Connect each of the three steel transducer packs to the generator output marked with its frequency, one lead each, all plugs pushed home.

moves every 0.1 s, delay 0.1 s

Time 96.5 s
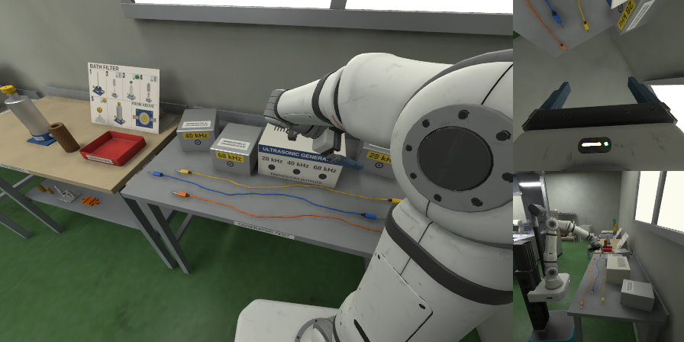C543 R567579357590543499521459589110e537517274

hold
R500500499
hold
hold
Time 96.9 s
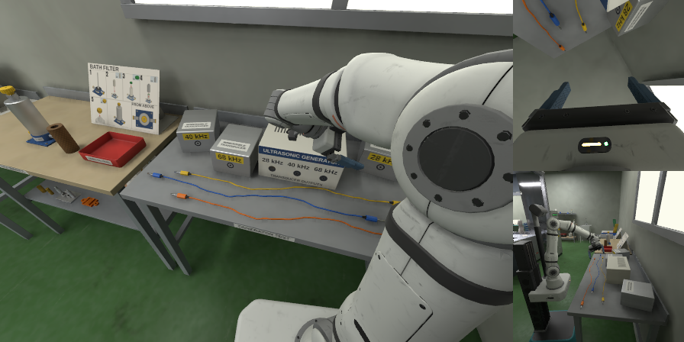C543 R567579357590543499521459589110e537517274

hold
hold
R503503500504503502460 B500500500
R507507500508506503460
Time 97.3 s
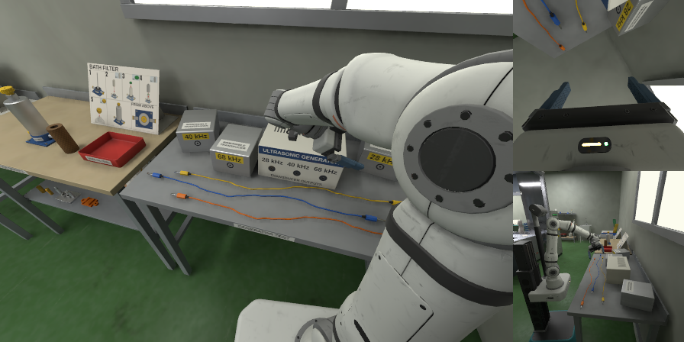C543 R567579356590543499521459589110e537517274

R511512500513510505460
R513515501516512506500
R515516501519515507460
R516517500520517507460
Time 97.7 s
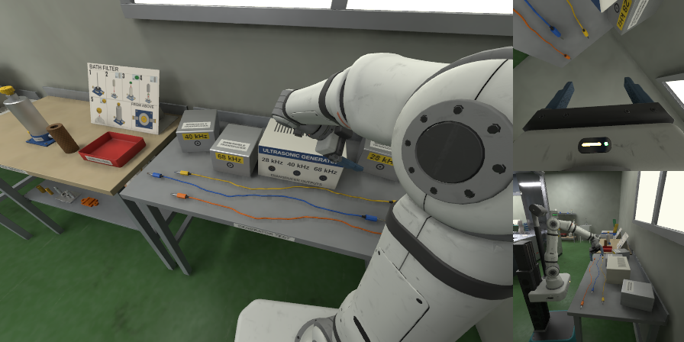C543 R571583357587549495534446577091e537517276

R516517500520518507460
R515517500520518507460
R515516500520518506464
R515516500520518505500
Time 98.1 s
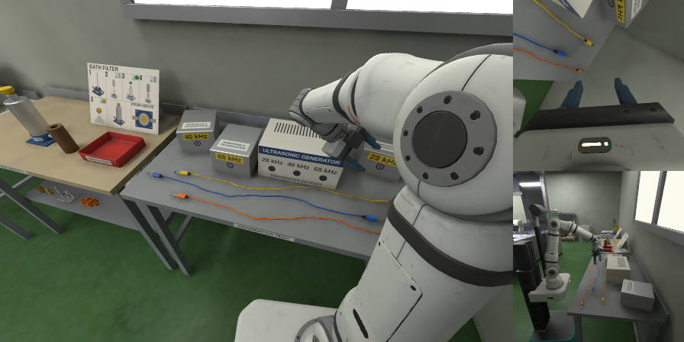C543 R578590357580559490556432548055e539517278

R514516501519519505500
R514516500519519505500
R514515501519520505500
R514515500519520505500
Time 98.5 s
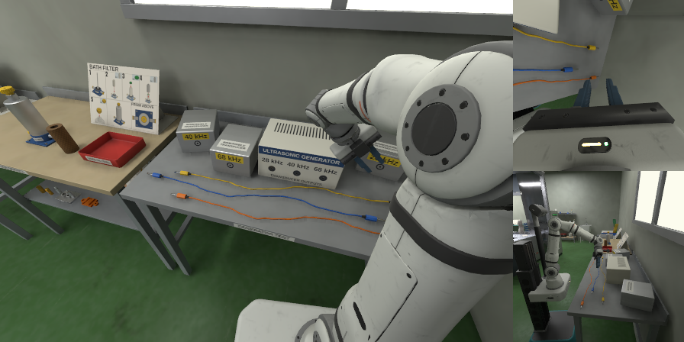C543 R584597357572568487569429510028e541518280

R514514501518520504500
R515514501517521504500
R514514501517521504500
R515514501517521503500
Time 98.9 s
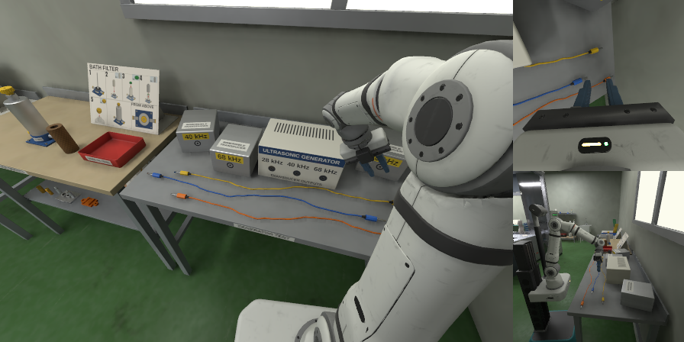C543 R590603357564576485570435471028e543518282

R515513501517521503500
R515513502517522503500
R515513502516522503500
R515513502516522503500
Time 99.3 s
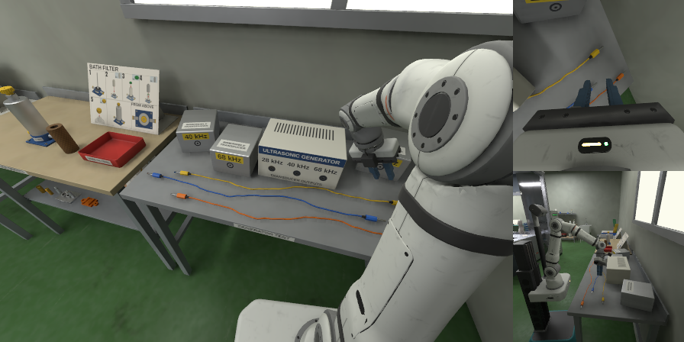C543 R596609358556582486558450436028e546519285

R516514503516522503500
R517514503516523503500
R517514504515523502500
R518514504515523502500
